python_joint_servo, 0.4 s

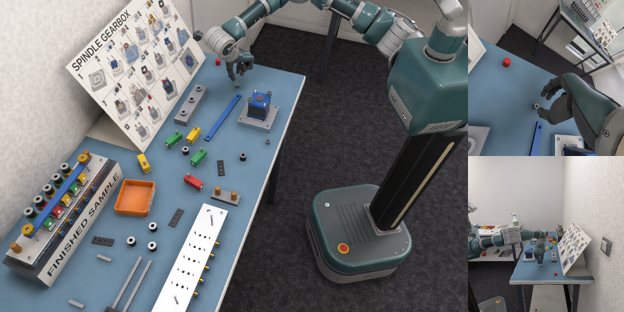R joints 113 39 -127 79 -75 110 -14, 529 -307 59, -1 1 -100, -71 -70 0, 24, tips 15 27 124, 24 67 125, 6 67 125, -10 40 66, -21 39 60. Torso joints 603. Base. Camera 713 699 915, -11 -60 -79, -99 17 0
arm.servo_j([1.975, 0.674, -2.211, 1.374, -1.314, 1.913, -0.245])
arm.gripper.move(0.024)
arm.move_thumb(0.015, 0.027, 0.124)
arm.move_index(0.024, 0.067, 0.125)
arm.move_middle(0.006, 0.067, 0.125)
arm.move_ring(-0.010, 0.040, 0.066)
arm.move_little(-0.021, 0.039, 0.060)
torso.move(0.603)
base.move(0.000, 0.000, 0.000)

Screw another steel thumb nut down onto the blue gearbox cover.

arm.servo_j([1.962, 0.678, -2.215, 1.384, -1.337, 1.888, -0.253])
